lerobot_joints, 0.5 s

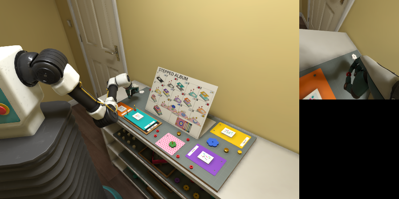R joints 9 21 89 7 -63 23, 496 -398 865, 1 0 -100, 93 -36 1, 4, tips 18 34 106, 18 60 108, 7 45 66, -10 41 58, -21 41 53. Torso joints 440. Base. Camera -600 -509 1558, 83 -1 -56, -7 -99 -8
{"j1.pos": 9.3, "j2.pos": 20.6, "j3.pos": 88.7, "j4.pos": 6.6, "j5.pos": -63.0, "j6.pos": 22.8, "grip.pos": 4, "thumb_x.pos": 17.6, "thumb_y.pos": 33.6, "thumb_z.pos": 106.1, "index_x.pos": 18.1, "index_y.pos": 59.8, "index_z.pos": 107.5, "middle_x.pos": 6.7, "middle_y.pos": 44.6, "middle_z.pos": 65.7, "ring_x.pos": -10.2, "ring_y.pos": 41.5, "ring_z.pos": 58.5, "little_x.pos": -21.3, "little_y.pos": 40.7, "little_z.pos": 53.2, "t1.pos": 439.5, "forward.pos": 0.0, "left.pos": 0.0, "turn_left.pos": 0.0}

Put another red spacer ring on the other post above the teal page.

{"j1.pos": -16.7, "j2.pos": 31.4, "j3.pos": 116.5, "j4.pos": 8.7, "j5.pos": -65.8, "j6.pos": 37.5, "grip.pos": 0, "thumb_x.pos": 18.0, "thumb_y.pos": 35.8, "thumb_z.pos": 105.2, "index_x.pos": 18.9, "index_y.pos": 57.7, "index_z.pos": 106.4, "middle_x.pos": 6.7, "middle_y.pos": 44.7, "middle_z.pos": 65.8, "ring_x.pos": -10.4, "ring_y.pos": 41.8, "ring_z.pos": 58.1, "little_x.pos": -20.8, "little_y.pos": 40.0, "little_z.pos": 53.6, "t1.pos": 439.6, "forward.pos": -0.2, "left.pos": 0.1, "turn_left.pos": 0.0}
